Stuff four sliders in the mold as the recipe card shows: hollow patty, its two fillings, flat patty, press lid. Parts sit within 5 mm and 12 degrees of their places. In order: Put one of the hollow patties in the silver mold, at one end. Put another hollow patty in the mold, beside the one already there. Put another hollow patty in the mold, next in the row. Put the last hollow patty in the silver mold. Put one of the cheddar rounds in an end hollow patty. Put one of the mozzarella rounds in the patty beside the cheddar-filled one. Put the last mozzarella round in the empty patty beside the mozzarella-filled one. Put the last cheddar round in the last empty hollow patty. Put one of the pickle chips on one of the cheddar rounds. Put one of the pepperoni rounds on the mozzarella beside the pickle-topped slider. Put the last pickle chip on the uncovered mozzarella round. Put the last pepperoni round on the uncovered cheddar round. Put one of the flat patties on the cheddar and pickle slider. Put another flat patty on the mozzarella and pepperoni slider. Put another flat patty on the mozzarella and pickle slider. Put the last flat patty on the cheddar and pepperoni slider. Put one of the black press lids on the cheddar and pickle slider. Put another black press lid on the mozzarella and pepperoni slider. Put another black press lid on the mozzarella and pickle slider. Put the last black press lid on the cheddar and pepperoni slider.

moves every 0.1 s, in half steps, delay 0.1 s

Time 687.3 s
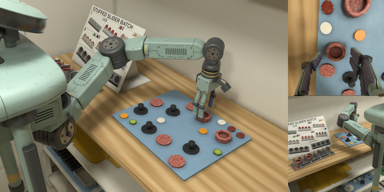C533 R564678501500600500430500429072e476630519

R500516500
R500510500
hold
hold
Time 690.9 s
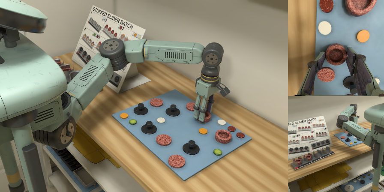C533 R564681501500600500430500429054e476631520

R462418515
R432432527
R409464537
R397490544
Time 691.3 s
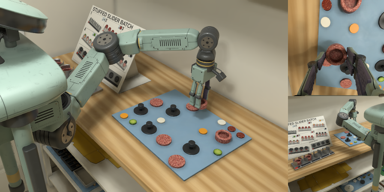C533 R556667504501600500430501429054e469624521

R393496546
R391498544
R391500544
R391500546
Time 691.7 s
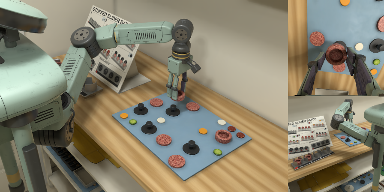C533 R535665513501600501430501429054e447624527

R393498546
R393498544
R393500544
R391500546
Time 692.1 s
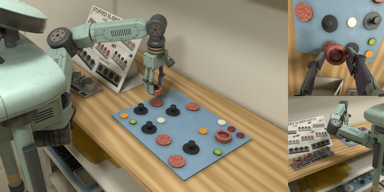C533 R513664522501600500430501429054e425626529

R391498546
R395498546e406516477
R395500546e403496461
R395500548e409492455
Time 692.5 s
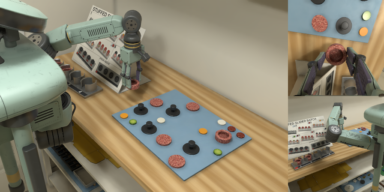C533 R491664532501600500430501429054e404630526

R393500550
R395500554e423504455
R397502556e431494451
R401502558e441498455
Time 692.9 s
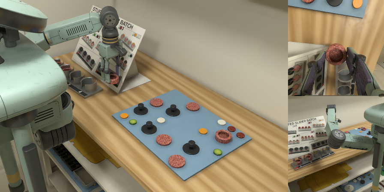C533 R469664542501600500430501429054e386630517

R403504559e451510465
R403506565e459494461
R405506567e467490464
R407508567
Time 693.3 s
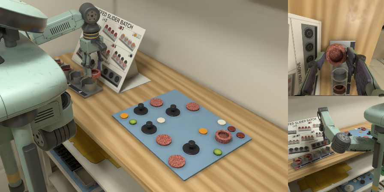C533 R449665555501600499430500429054e375630509

R411516565
R433518549
R460516529
R482508514
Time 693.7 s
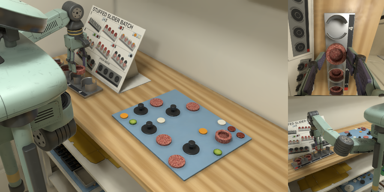C533 R431668567501600499430500429054e370633505

hold
hold
hold
hold
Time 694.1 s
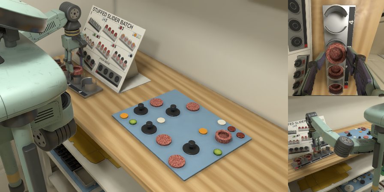C533 R429669569500600500430500429054e370634505

R502508500
R502516500
R500522500
R500522498
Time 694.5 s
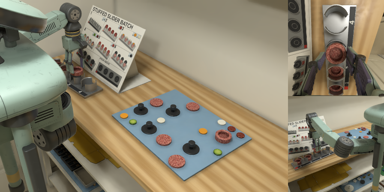C533 R429670569500600500430500429054e370634505

R500522498
R500518500
R500512500
R500506500500500500518
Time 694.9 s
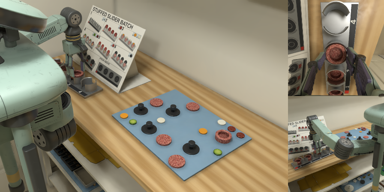C533 R429675569500600500430500429054e369636505

hold
R500502500
hold
hold
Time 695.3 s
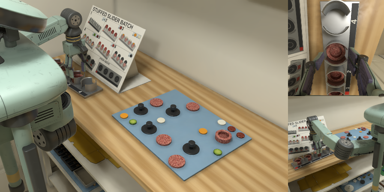C533 R429676569500600500430500429065e369637505

hold
hold
hold
R504484498
R514470490
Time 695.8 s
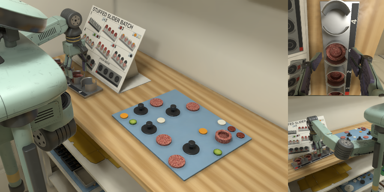C533 R429676569500600500430500429072e369637505

R542470467
R569480445
R587488433
R589494431
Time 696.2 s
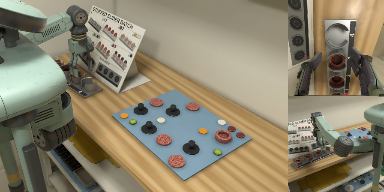C533 R439670561500600500430500429072e370633506

R587500433
R589500431e532474518
R589498431
R587498431
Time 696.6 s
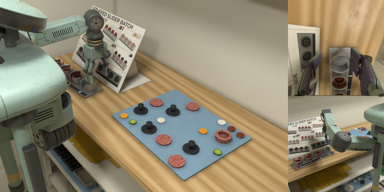C533 R457670546500600501430500429072e376629509

R589498433
R589500433e557492537
R589500431e565504545
R589500433e573498543
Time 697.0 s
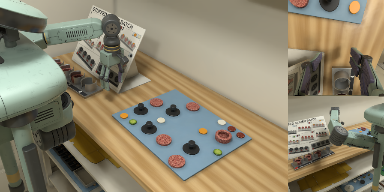C533 R475670532500600501430500429072e386624515

R589500435
R593500435e589490535
R595500437e597504539
R595500439e600500530
